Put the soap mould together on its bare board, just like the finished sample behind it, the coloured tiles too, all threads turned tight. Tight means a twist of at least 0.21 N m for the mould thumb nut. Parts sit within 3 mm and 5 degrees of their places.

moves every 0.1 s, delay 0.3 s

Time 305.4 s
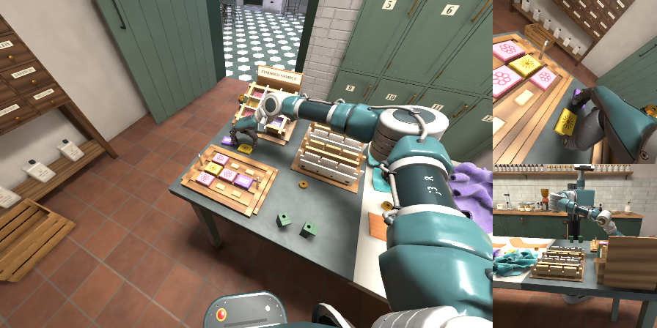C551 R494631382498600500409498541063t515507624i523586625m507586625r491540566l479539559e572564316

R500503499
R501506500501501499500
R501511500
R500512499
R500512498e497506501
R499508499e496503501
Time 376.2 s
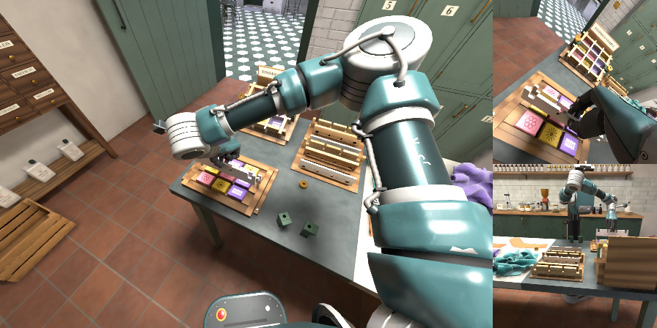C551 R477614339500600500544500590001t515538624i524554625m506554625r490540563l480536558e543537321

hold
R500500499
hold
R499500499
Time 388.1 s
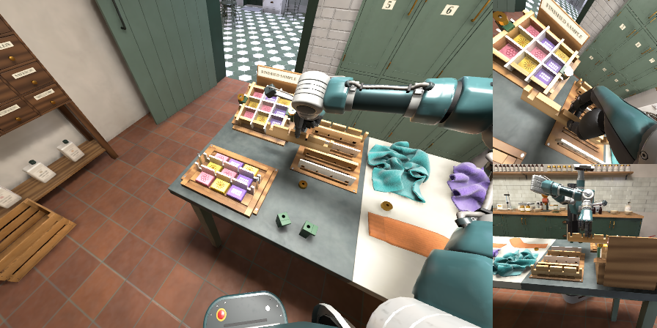C551 R534606368500600500544500590007t515536624i524558625m506558625r491540563l481536558e592539301

R442507493501500500500e455501526
R442509493e453504524
R444510493e453506521
R451512493e459507516
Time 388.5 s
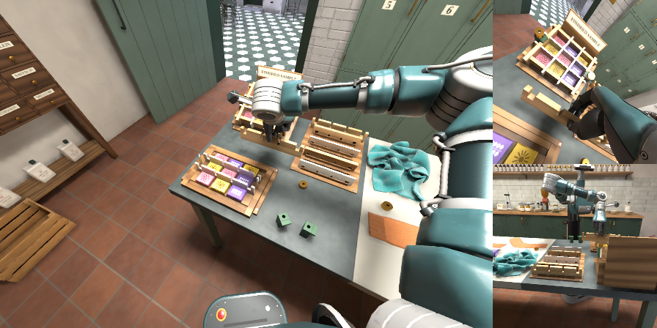C551 R508609365500600500544500590007t515536624i524558625m506558625r491540563l481536558e575538312

R461515494e466510512
R476518496e478512508
R489517498e488512505
R497511499e496507502
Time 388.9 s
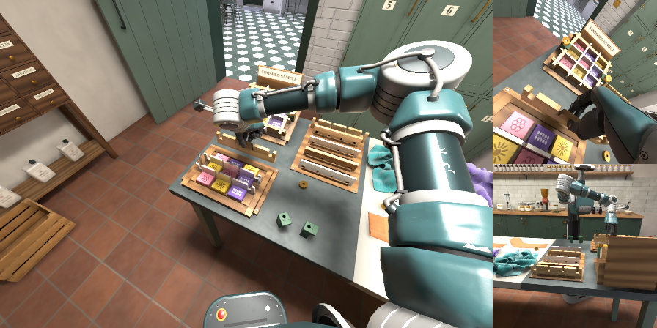C551 R491614363500600500544500590007t515536624i524558625m506558625r491540563l481536558e558541319

R499505499
hold
hold
hold
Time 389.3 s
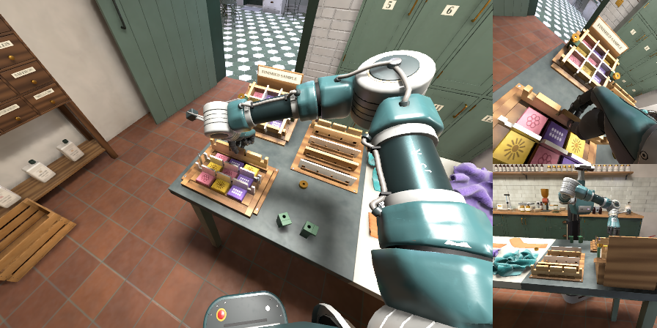C551 R488619363500600500544500590007t515536624i524558625m506558625r491540563l481536558e554544320

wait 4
R500501498501500501500
R500502498
R500504498501500501500
R500506499
R500508499
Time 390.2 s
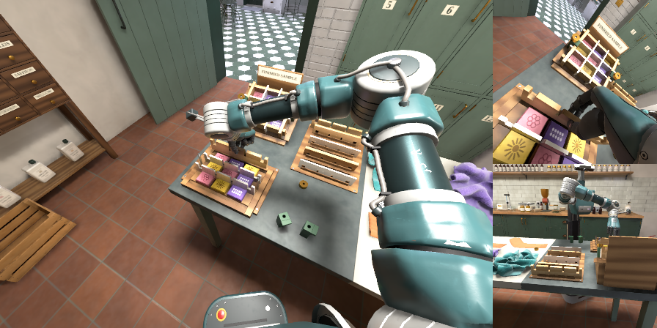C551 R488620362499600501544500590007t515536624i524558625m506558625r491540563l481536558e555544320

R500509499
R499508499
R499508499
R499507499
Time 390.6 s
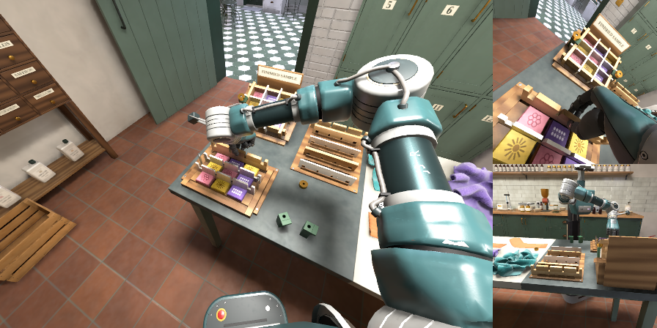C551 R489623362498600501544500590007t515536624i524558625m506558625r491540563l481536558e555546321

R499505499
R499503499
hold
hold
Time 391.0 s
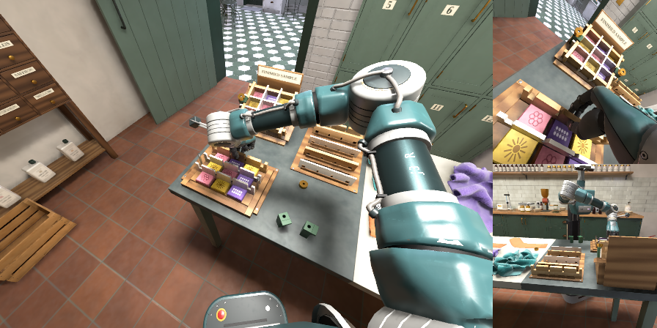C551 R489626362498600501544500590007t515536624i524558625m506558625r491540563l481536558e555548321

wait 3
R500501499
hold
hold
Rt501510497i499495498m500496498l500499501
R500500499t500503499i500498499m500498499l500499500
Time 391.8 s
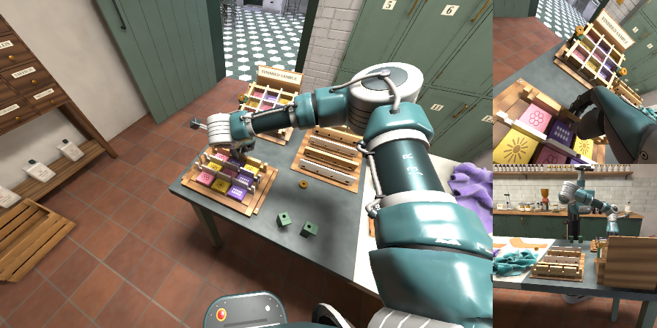C551 R489626363498600501544500590008t515536624i524558625m507558625r491540563l480536558e555549321

Rt500499500i500501500m500501500l500501500
Rt500499500i500501500m500501500l500501500
R499499499t500498500i500502500m500502500
R499497499t500498500i500503500m500503500
R499488499t500495500i500505500m500505500r500500501
R502479500m500504500r500500502l500501501e505485497
R510475503l500501500
R520478507r500500502l500501500
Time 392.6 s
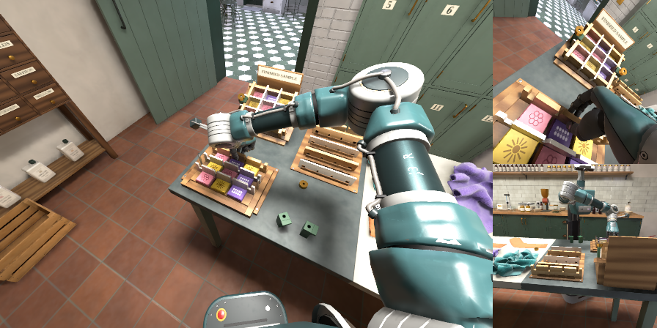C551 R489624362498600501544500590017t515531624i524563625m507563625r491540564l480537558e555548321

R535484513l500501500
R547488519
R554491521m500500501e540497484
R554492521499500499500l500501501e536496483
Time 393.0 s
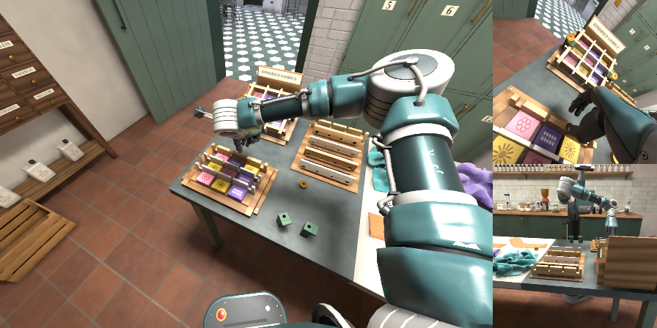C551 R497616366498600502544499590020t515529624i524565625m507565625r491540565l479538559e563543318

R553492520e534497482
R553494520e532501482
R554495521
R554497521
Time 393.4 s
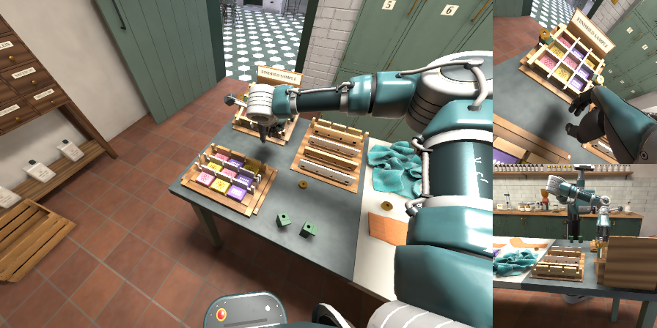C551 R518613375499600500544500590021t515529624i524565625m507565626r491540566l479539559e578541311

R554499521
R554501521e519507487
R554503521e516506488
R553504521500500500500e512506491
